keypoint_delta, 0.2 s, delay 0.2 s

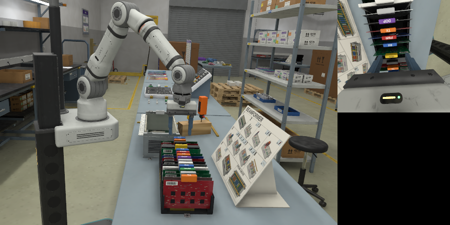R 61 351 1045, 0 100 1, -100 0 -5, 64. Base. Camera 549, 1 26 97, 100 -5 0

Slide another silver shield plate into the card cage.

R516521404500499499500499499 B500500500
